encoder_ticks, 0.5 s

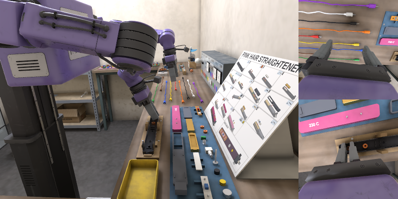R joints 78 2 68 107 16 100 85, 361 75 30, 43 -1 -90, -2 -100 0, 13. L joints 101 84 67 115 58 83 -1, 456 386 121, 16 -2 -99, -15 -99 0, 94. Torso joints 783. Base. Camera 423 -661 348, -10 94 -32, 99 9 -7
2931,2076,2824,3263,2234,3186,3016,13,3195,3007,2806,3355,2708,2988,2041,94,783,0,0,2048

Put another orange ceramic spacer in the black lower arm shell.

2928,2077,2826,3259,2239,3183,3012,28,3195,3007,2806,3354,2709,2988,2041,94,783,0,0,2048
